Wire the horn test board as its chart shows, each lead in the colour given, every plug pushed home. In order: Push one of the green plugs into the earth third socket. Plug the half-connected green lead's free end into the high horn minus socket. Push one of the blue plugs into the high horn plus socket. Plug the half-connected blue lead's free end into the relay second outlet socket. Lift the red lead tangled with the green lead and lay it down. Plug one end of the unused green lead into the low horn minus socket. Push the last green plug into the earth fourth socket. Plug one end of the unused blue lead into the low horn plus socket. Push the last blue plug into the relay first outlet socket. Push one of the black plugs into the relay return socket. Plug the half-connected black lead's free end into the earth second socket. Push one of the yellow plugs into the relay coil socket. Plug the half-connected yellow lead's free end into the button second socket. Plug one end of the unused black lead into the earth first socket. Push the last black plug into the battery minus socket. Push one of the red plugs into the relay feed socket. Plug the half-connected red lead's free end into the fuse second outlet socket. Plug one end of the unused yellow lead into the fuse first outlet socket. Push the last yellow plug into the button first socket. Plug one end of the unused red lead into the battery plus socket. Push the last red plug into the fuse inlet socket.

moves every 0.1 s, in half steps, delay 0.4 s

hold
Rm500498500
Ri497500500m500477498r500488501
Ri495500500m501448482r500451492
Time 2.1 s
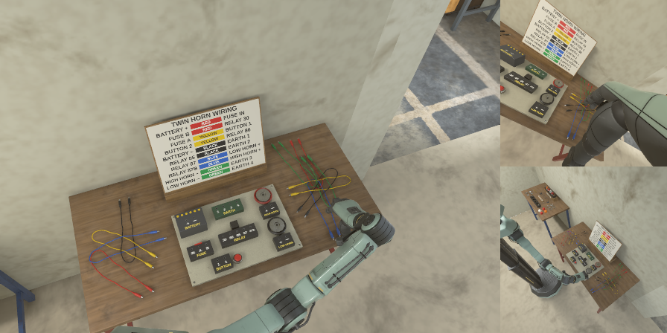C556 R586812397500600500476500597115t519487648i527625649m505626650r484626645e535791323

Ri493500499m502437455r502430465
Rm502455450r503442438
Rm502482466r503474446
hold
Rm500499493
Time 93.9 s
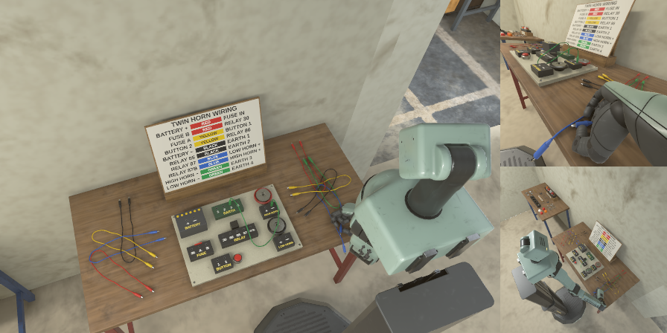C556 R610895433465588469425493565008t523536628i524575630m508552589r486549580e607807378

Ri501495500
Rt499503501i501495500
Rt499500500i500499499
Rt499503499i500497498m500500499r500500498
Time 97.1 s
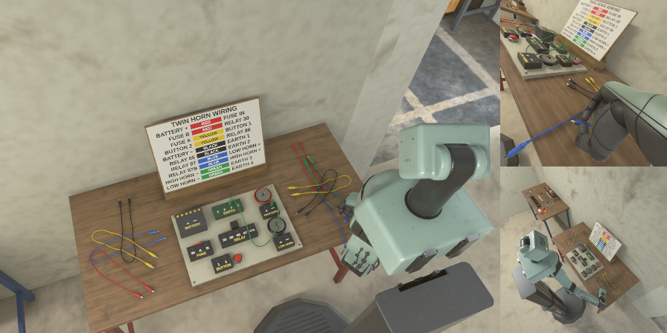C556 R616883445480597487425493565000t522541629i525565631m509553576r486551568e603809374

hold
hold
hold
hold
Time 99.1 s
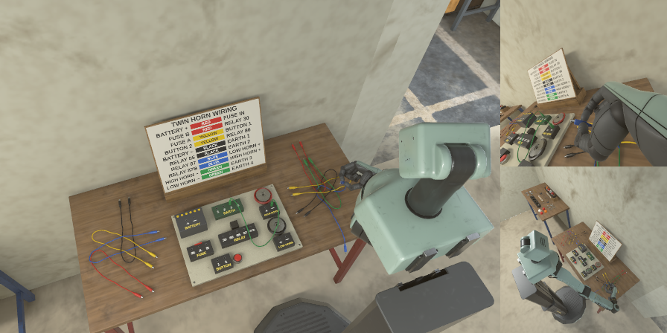C556 R607850468413537467464497593000t523542629i525565632m509554575r486552567e623793400

R488430511493512539500
R494424505497508533500
R496420502499504528500
R499418498499500525500
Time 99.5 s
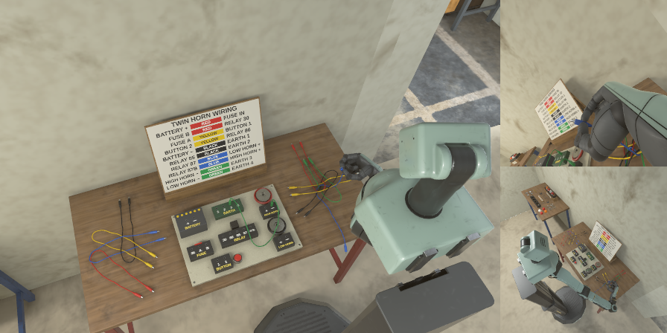C556 R603834473402503479479497598000t523542629i525565632m509554575r486552567e620796397

R501418497499498525500
R501418497499498525500
R499418498499500525500
R499418498499500525500
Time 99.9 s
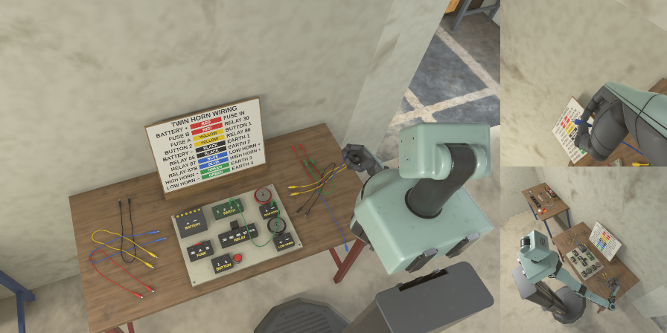C556 R603816474403481483483495598000t523542629i525565632m509554575r486552567e614801391

R499416498499498525500
R501418497500498522500
R503420496500500518500
R504424495500502513500
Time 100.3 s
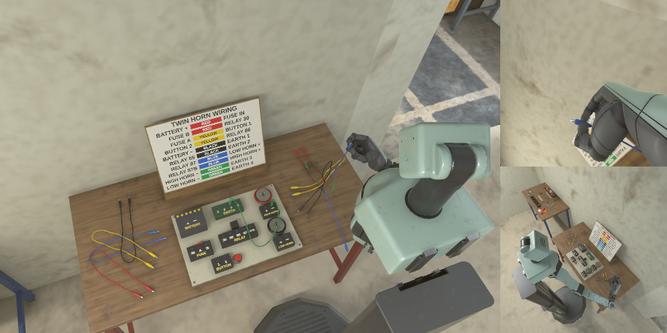C556 R603797474408464482484493598000t523542629i525565632m509554575r486552567e610804387

R508426494500502509500
R512428494
R512432494498502501500
R514432493
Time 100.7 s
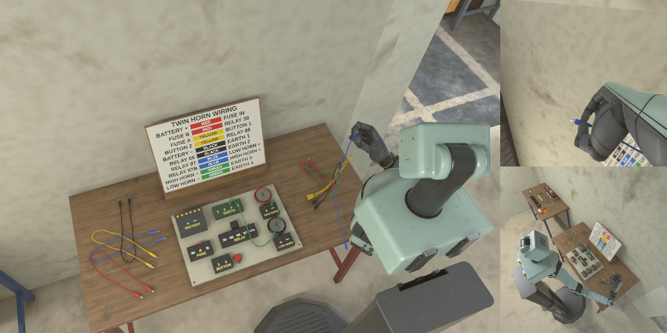C556 R604779473414452482484491598000t523542629i525565632m509554575r486552567e607806384

R514432493500504500500
R512432494
R512432492500504500500
R513430491499504498500
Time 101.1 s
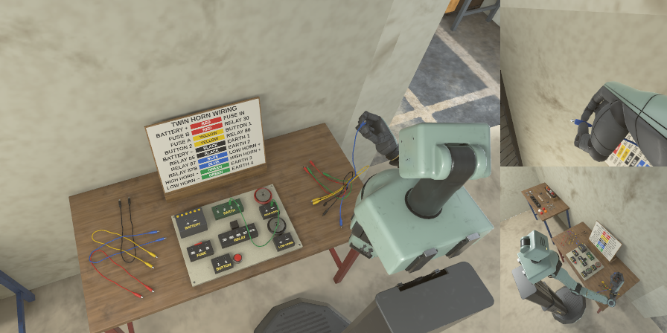C556 R607764472414451483485492599000t523542629i525565632m509554575r486552567e607806383

R514430493i502489493
R514432493500502500500
R512432494500504500500
R512432494
